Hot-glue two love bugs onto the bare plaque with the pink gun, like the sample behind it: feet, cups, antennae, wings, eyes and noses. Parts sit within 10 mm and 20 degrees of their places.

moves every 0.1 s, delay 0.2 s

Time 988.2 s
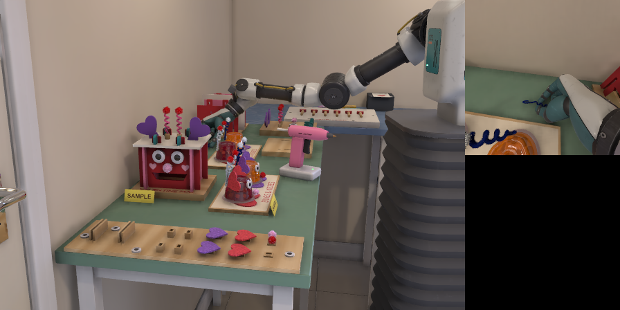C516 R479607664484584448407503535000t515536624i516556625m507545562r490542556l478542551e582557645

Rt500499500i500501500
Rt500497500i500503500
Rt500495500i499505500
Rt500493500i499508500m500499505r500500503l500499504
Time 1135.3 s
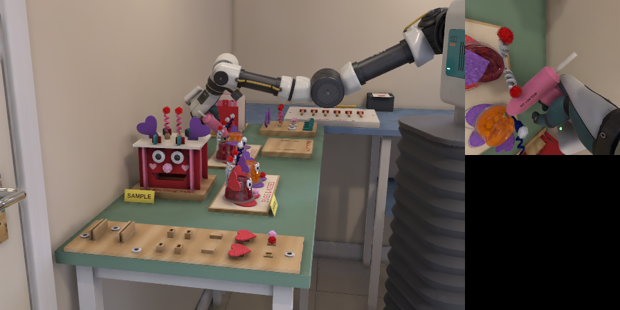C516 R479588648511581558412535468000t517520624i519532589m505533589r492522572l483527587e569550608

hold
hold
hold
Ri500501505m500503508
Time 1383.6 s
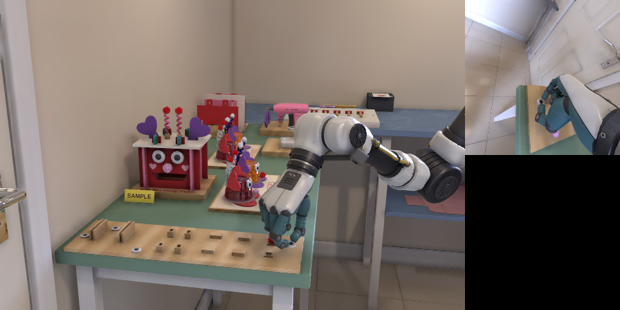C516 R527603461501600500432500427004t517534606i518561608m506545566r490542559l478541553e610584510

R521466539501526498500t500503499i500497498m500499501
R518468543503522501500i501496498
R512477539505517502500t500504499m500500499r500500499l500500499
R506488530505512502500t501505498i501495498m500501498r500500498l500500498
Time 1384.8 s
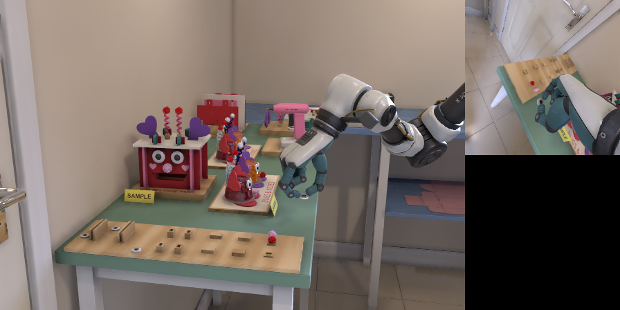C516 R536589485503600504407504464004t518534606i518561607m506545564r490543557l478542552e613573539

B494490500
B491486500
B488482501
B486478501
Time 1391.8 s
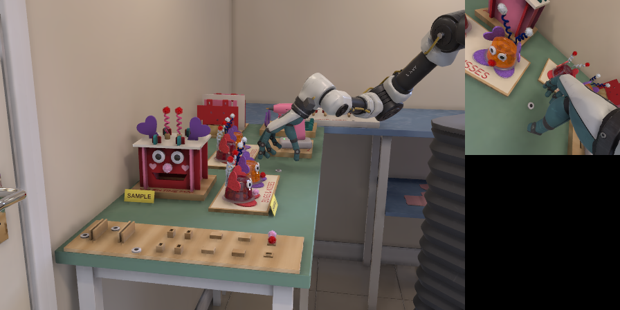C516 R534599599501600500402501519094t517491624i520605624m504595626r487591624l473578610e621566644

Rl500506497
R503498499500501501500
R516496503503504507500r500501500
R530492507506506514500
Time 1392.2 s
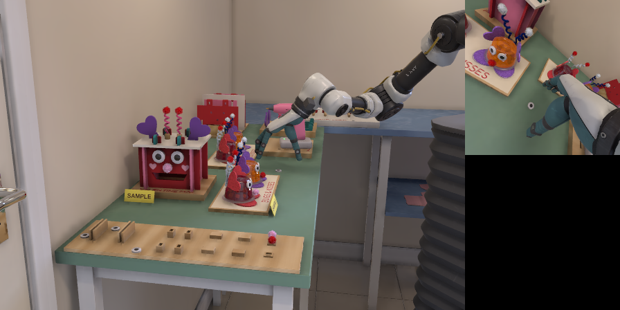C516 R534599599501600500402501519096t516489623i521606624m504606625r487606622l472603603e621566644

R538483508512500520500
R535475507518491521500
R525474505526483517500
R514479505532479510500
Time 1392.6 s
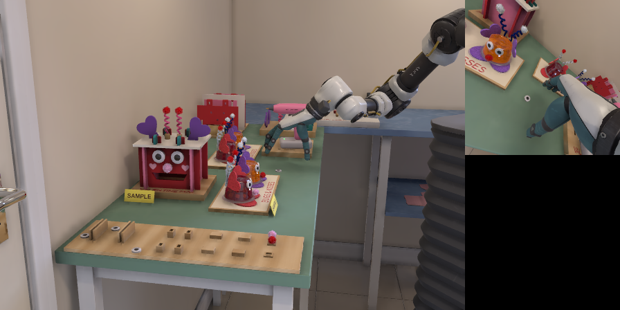C516 R542596602485599507404484523096t515488623i521606624m504607625r487607622l472604602e630564649

R506484506536478504500
R504487507538479500500
R503490507538481498500
R504492508537482497500
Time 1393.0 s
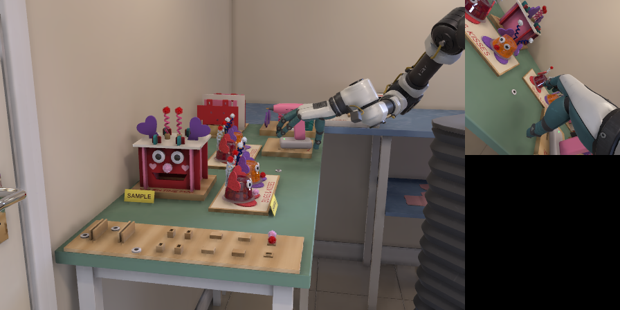C516 R548586607463584540407467483096t515488623i521606624m504607625r487607622l472604602e639562654

R505492509538483495500
R506493510539483494500
R506494510539485493500
R507495509539485492500
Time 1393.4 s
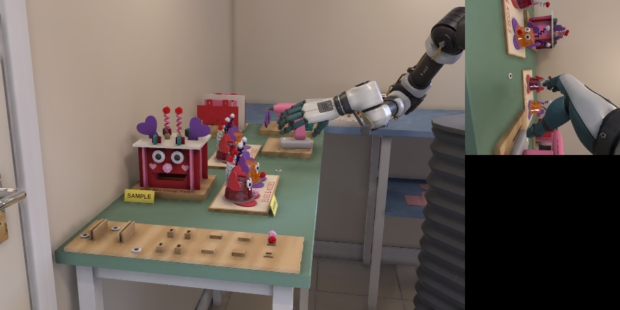C516 R549583611454562563413484453096t515488623i521606624m504607625r487607622l472604602e642562654

R507495508538486491500
R508495508538486490500
R509495508538487490500
R509496508539487489500
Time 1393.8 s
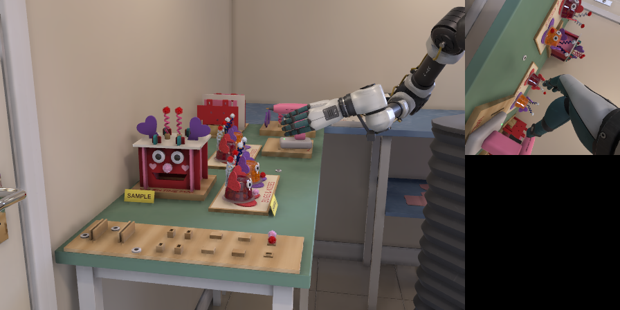C516 R552580616444531577425520438096t515488623i521606624m504607625r487607622l472604602e646563653

R510497508539487488500
R510497507538487487500
R511497506538488486500
R512498506538488485500
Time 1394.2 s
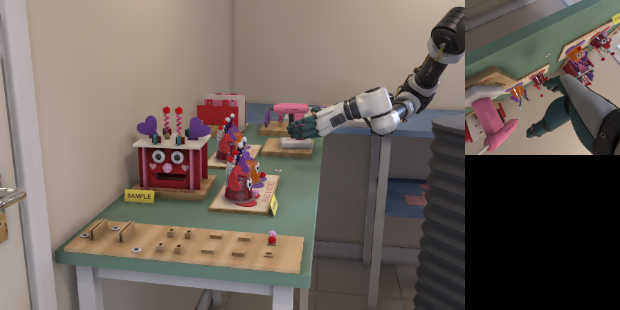C516 R555577619433500574441560446096t515488623i521606624m504607625r487607622l472604602e650562654

R513498506538488485500
R513499505537488484500
R514500505537489484500
R514501506537489483500
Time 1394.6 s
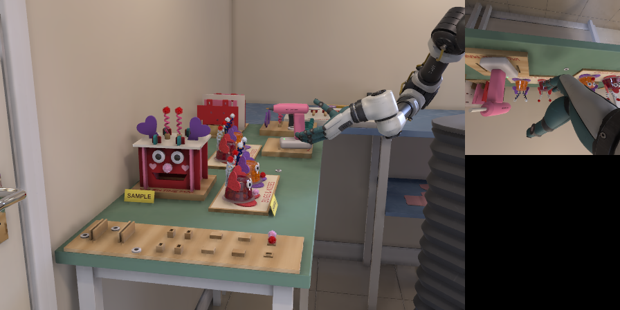C516 R559576622420481557462589476096t515488623i521606624m504607625r487607622l472604602e653558657

R514502506537489482500
R514503506536489481500
R515504507536490481500
R516504508536491480500
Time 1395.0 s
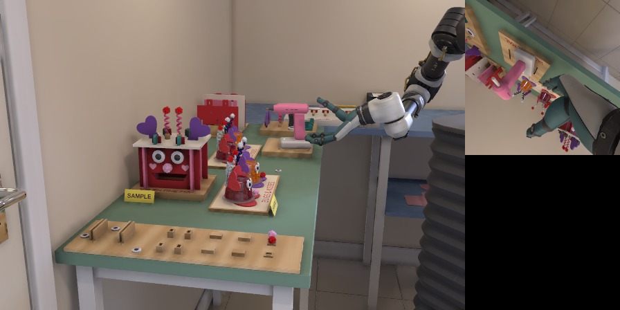C516 R564577624407479530485596524096t515488623i521606624m504607625r487607622l472604602e658553660

R515505510536492480500
R514506511536493479500
R513506514536494479500
R511506517536496479500
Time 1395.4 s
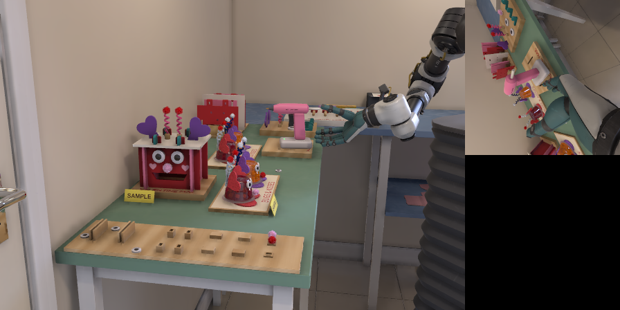C516 R570580627401494512503576565096t515488623i521606624m504607625r487607622l472604602e662548662

R507506521537499480500
R499505526537504483500
R486503531535511490500
R473500534531517497500
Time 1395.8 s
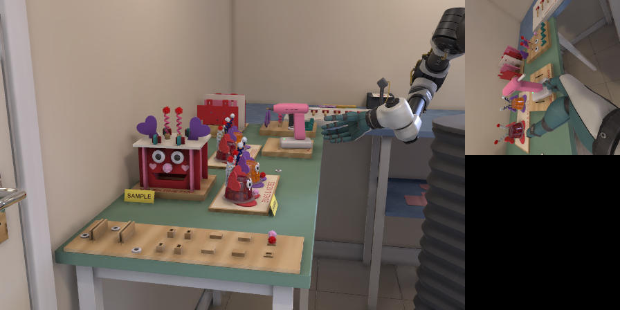C516 R574583634401514508513541590096t515488623i521606624m504607625r487607622l472604602e662547663

R470497528523518503500
R474495519514515505500
R486496508507508504500
hold
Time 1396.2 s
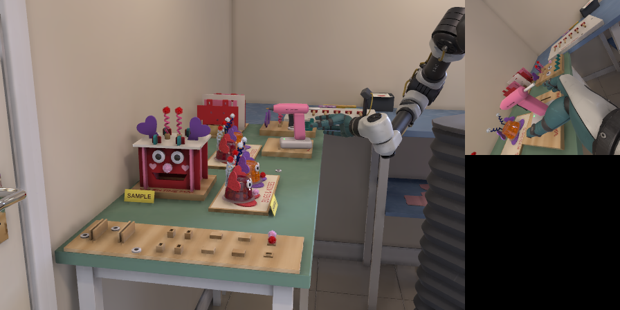C516 R566584647406513532532501595096t515488623i521606624m504607625r487607622l472604602e656558657

hold
hold
hold
hold
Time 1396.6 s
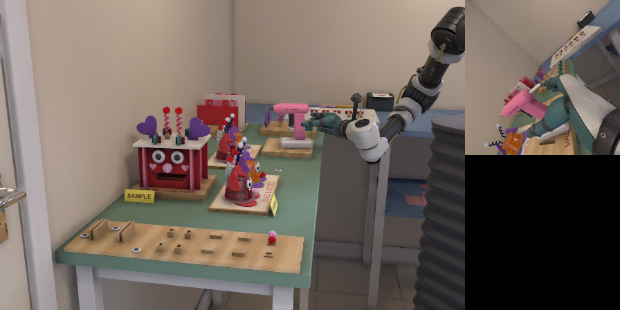C516 R563583650408508539539496592096t515488623i521606624m504607625r487607622l472604602e653562654

hold
R498499498
R498499498500500501500
R498499498
hold
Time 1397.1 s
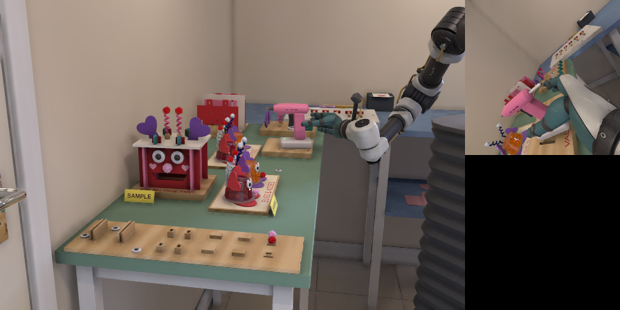C516 R562583650408508539539497592096t515488623i521606624m504607625r487607622l472604602e653562654

hold
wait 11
R487501504t500504501i500498501m500497500r500498500l500499501
R475504509t500510501i500489501m500488500r500488500l501492504
R465505512i500489501m500488500r500488500l501491504
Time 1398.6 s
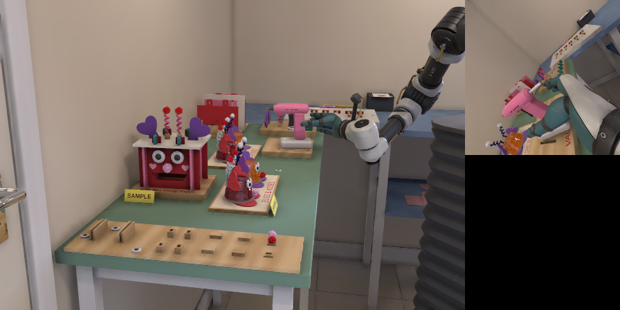C516 R562583650408507539539497592096t515488623i521606624m504607625r487607622l472604602e653562654

R464505513t499507501i500495500m500495500r500490500l500496502
R466503512i500499500r500496500l499499501
R471501511t500509501i500497500m500498500
R479500508t500502500m500496500
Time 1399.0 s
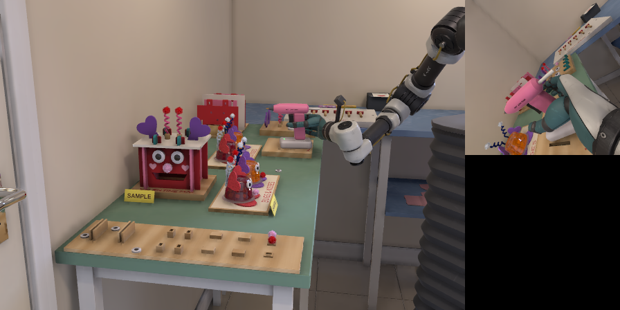C516 R549585655408507539539497592082t515499624i521595626m504596625r487594622l473594607e645563653

R486499505t500509501i500495501m500497500
R493500502t501521499i499489501m500494500l500499500
Rt500497500i500501500m500499500l501499500
Rt500490499i500504499l501498501
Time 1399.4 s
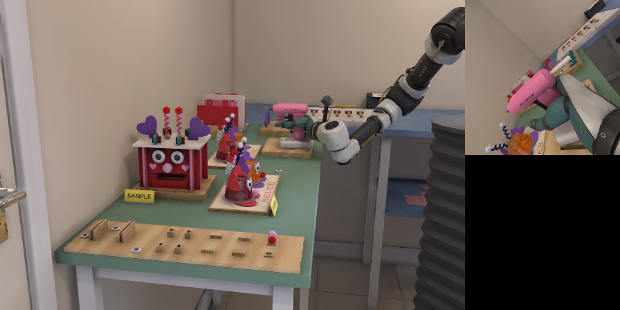C516 R542586658408507539539497592070t515507625i521590626m504593625r487593622l472594607e640564652

Rm500502500
Rl500501500
hold
hold
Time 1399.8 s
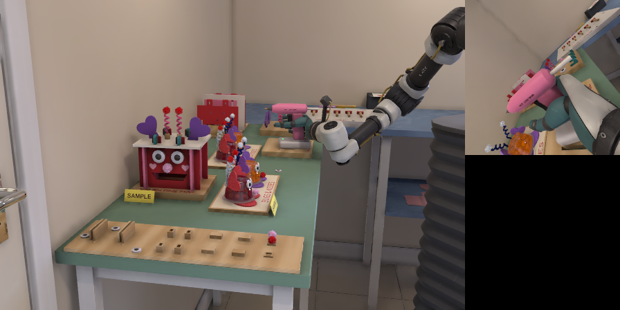C516 R541586658408507539539497592075t515502625i521592625m504592625r487593622l473593608e639564652

R501498499
hold
hold
hold
Rt501505500i500493500m500492500r500493500l500496501
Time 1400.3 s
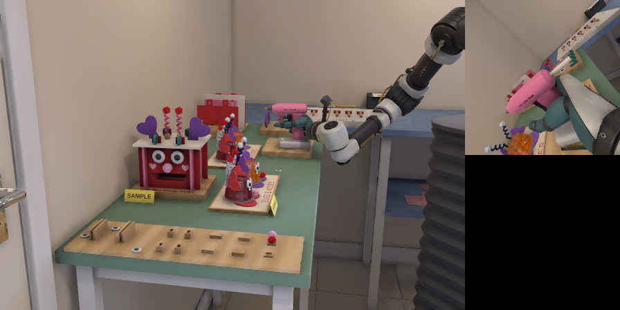C516 R542586658408507539539497592076t515501624i521592625m504592625r487593622l472594607e639563652

Ri500483500m500487501r500484500l496494502
Ri502492502m498492503r497489502l497483504
Rt500502500i502492502m499492503r498483498l498483503
Ri501492501m499491502r500483497l499483502
Ri500491501m500488500r502483496l502484500
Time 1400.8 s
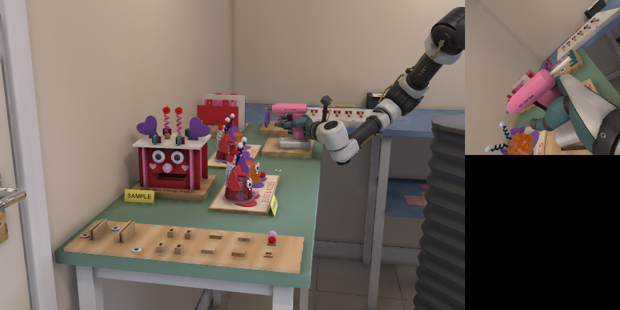C516 R542586658408507539539497592060t516506624i523580627m503581628r485577622l469578611e639563652

Ri499490500m501487499r502484494l503484499
Ri499489500m501487498r502485493l504485498
Ri499487499m501487498r502486492l505486496
Ri499487498m501490498r502487491l506487495
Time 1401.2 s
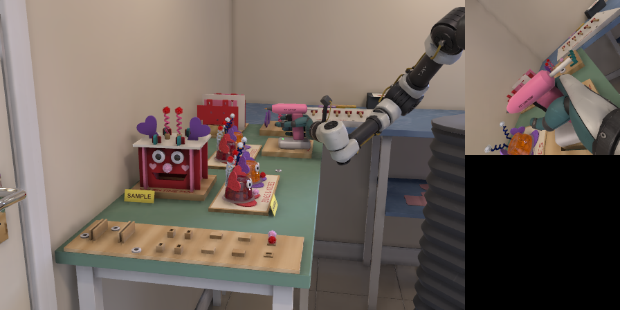C516 R542586658408507539539497592046t516507625i522569628m503567628r487557616l471560611e639563652

Rr502487490l507488494
Rm500497499r501488489l506488493
Ri500499499r501490489l505488492
Rt502513500i500496498m501488493r501492489l501497497
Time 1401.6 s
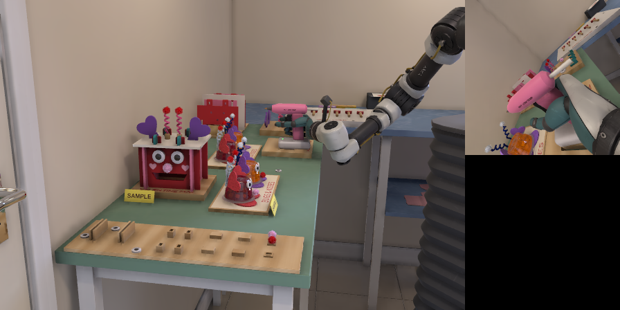C516 R542586658408507539539497592033t516507625i521554626m504555626r490537603l479541604e639563652

Ri500495497m501488492r501492488l503494494
Rt502515500i500494497m500490493r501493487l505492492
Rt501512499i499495496m500495494r501495488l506491490
Rt500507501i499495497m500497495r501498491l503490489
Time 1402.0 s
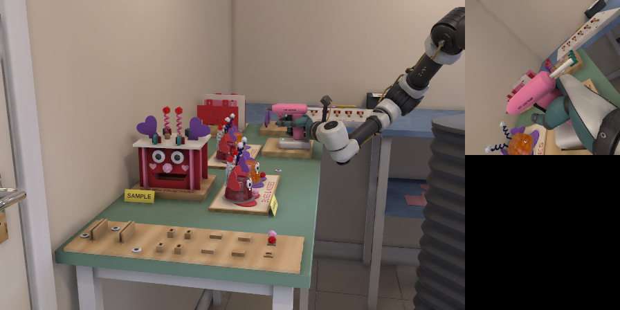C516 R542586658408507539539497592014t517518625i521550623m505544619r491528589l481534598e639563652

Rt498500501i500496496m500498495r500500493l502492490
Rt497496501i500496496m500498495r500501494l501494492
Rt496489500i500496496m500498494r499501494l502498495
Rt496485500i499496496m500498495r499500493
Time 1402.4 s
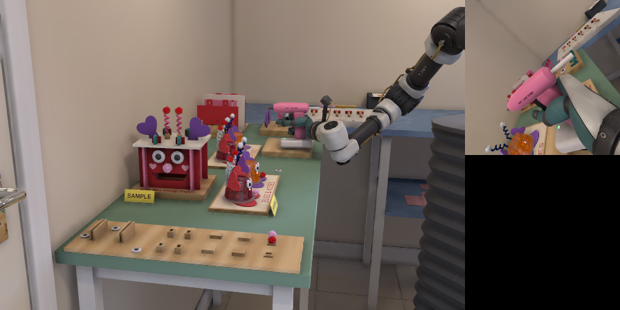C516 R542586658408507539539497592005t517521626i520543618m505539611r492525578l482525588e639563652

hold
Rt501508498i499497496m500499496r500502495l502499498
Rt503516498i499498496l501499497
Rt504520497i499498496l501499496
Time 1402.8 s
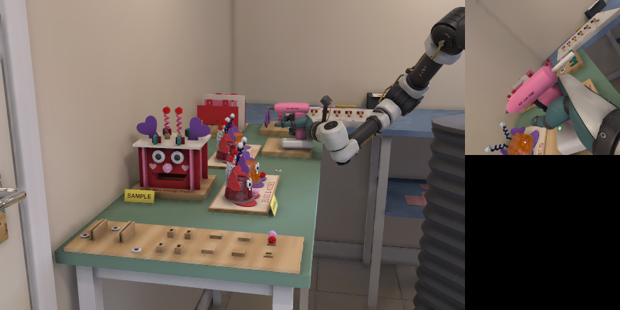C516 R542586658408507539539497592012t514510626i520538613m505537605r492525575l482524585e639563652

R500497498t503515497i500498496
R500487499t502506499i500498495
R499476498t500496501i500498495l501499497
R496473495497500499500
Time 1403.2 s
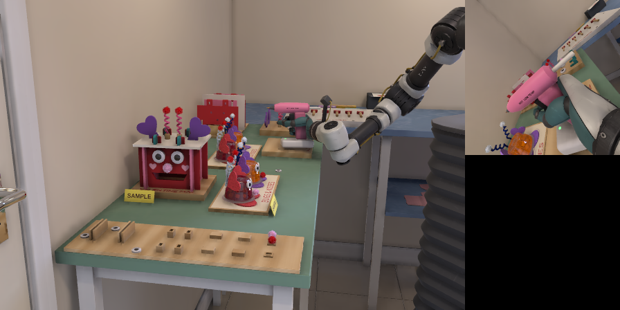C516 R542585658408507539539497592000t517527623i519536607m505537603r492526575l482524583e639562653

R493479490493501497500
R486489480485503495500t493493500i501499498l501499497
R480497470477504494500t491491500
R481508462469505496500t488491499l501499497
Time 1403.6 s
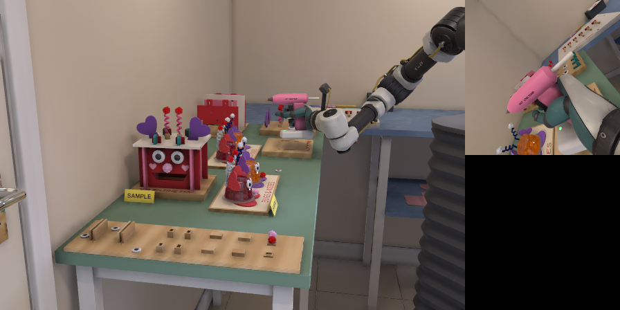C516 R540578657409511539539501592000t517522624i519534604m505537603r492526575l481524582e634555658

R486516459464506498500t490496498
R491524458462507499500t493501499
R493527459462508498500t497501499
R493526459463507495500
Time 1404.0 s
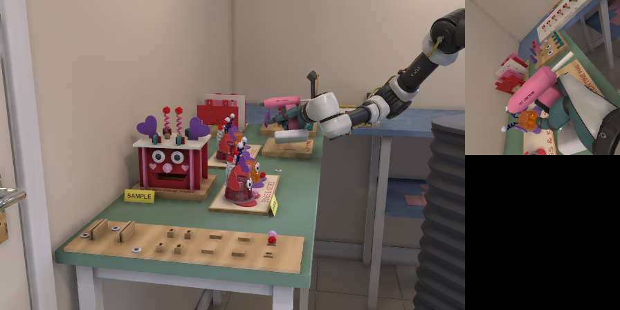C516 R533584641413533536548541578006t502514623i520533602m505537603r492526575l480524581e627568645

R490523458463505492500
R486516456463502489500
R483510455463499487500
R482504454464498488500
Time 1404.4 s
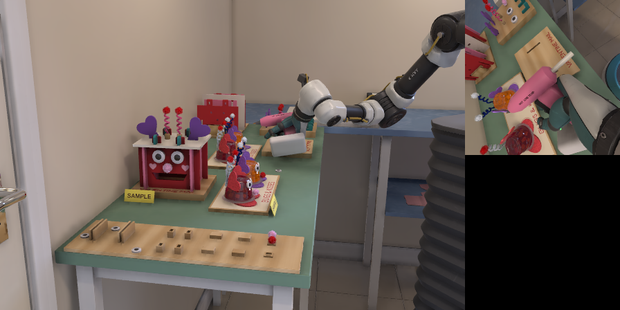C516 R530595625419555521557567548005t502515622i520533602m505537603r492526575l480524581e619570639

R483502456466499490500
R486501463473501493500
R490500474481501495500
R495499486490500498500
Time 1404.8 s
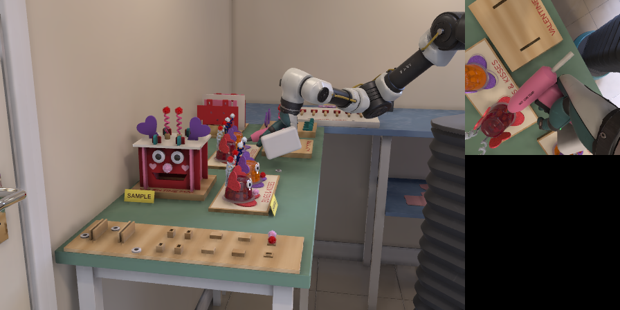C516 R524597609426568496566573521006t502514622i520533602m505537603r492526575l480524581e611564641

hold
R501497499499500500500
R501498500
hold
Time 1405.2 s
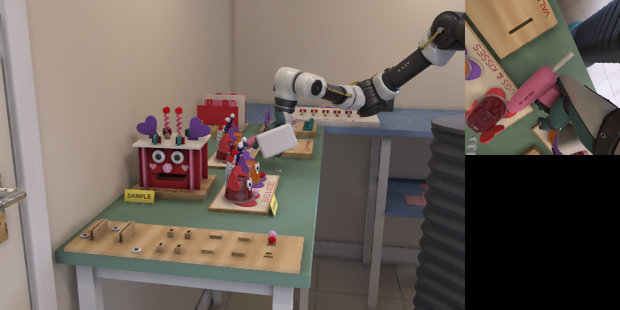C516 R522597604428569488568573511006t502514622i520533602m505537603r492526575l480524581e608562640

Rt496500499i499498494m501498493
Rt494500498
Rt493500498i500498495
Rt494500498i500499495
Rt495500499i500498494m499499498
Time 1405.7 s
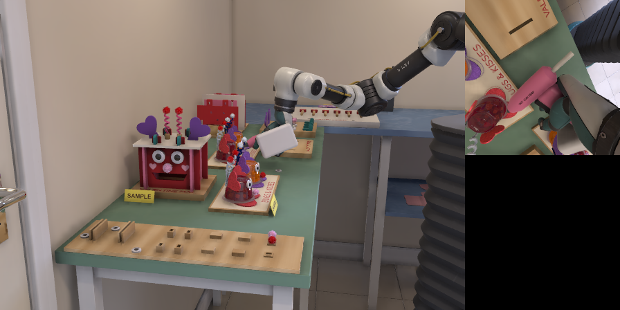C516 R522597604428569488568573511004t498514621i519532598m506535597r492526575l480524581e608562640

Rt496500498i500498493m499498497
hold
hold
hold
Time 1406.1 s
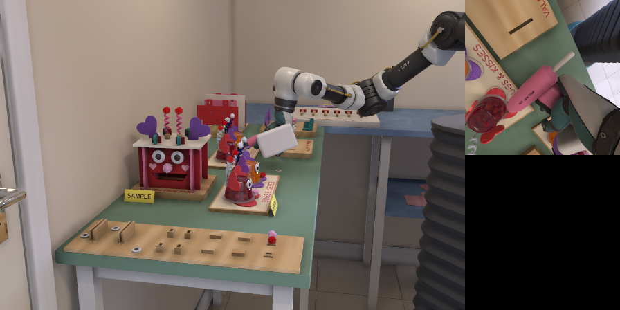C516 R522597604428569488568573511003t491515619i520532595m505534595r492526575l481524581e608562640

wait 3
R502498499
hold
hold
R501497500
hold
hold
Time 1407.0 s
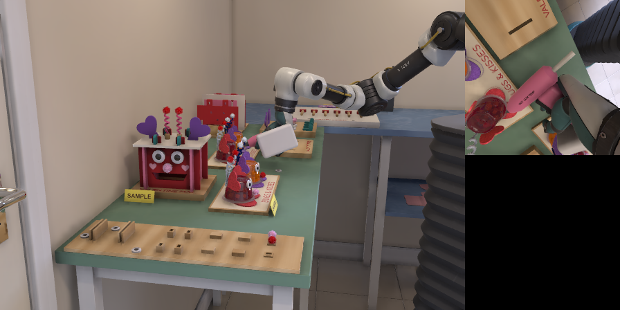C516 R523598604428569488568573511003t490514618i520532594m505534595r492526575l481524580e608562640

R496502499
R492506499
R490508498501499500500
R491506499
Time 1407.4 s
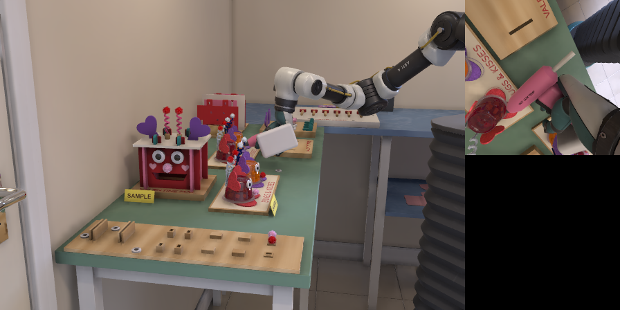C516 R522598604428569488568573511003t490514618i520532594m505534595r492526575l481524580e607564638

R494503500
R496500502
hold
hold
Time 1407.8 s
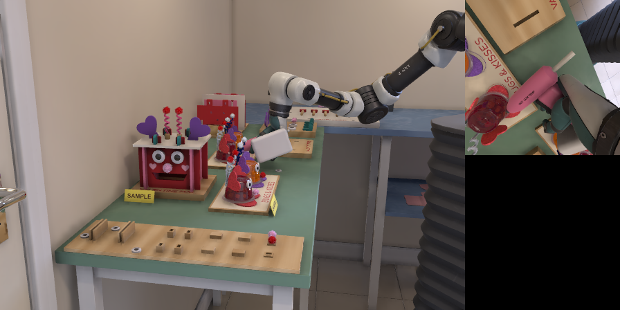C516 R518601604428569488568573512003t490514618i520532594m505534595r492526575l481524580e607567633

hold
R502497500
R503497501
hold
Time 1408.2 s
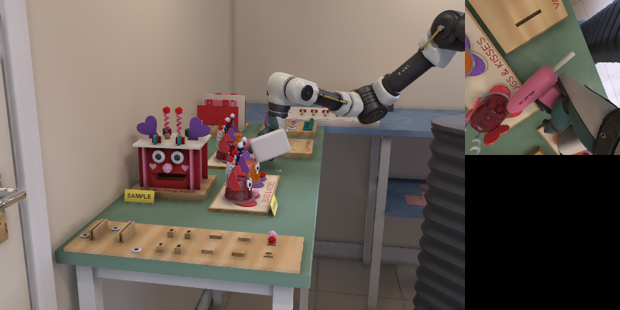C516 R518601605428569488567573512003t490514618i520532594m505534595r492526575l481524580e606566633

hold
hold
Rt498500499i500499493m501498492
Rt495501498i499498493m501495489
Rt495501498
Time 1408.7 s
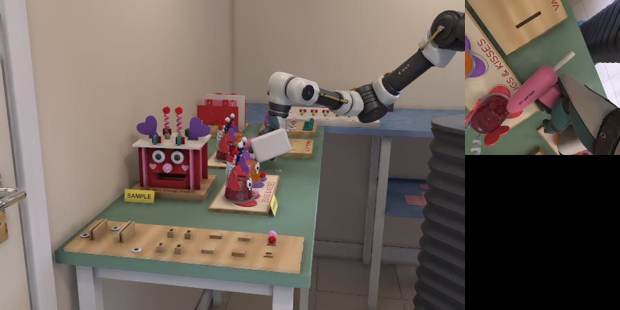C516 R518601605428569488567573512003t490514618i520532594m505534595r492526575l481524580e607566634

Rt498501499m500496493l501499497
Rt501501501i500499497l500499496
Rt503500501
hold
hold
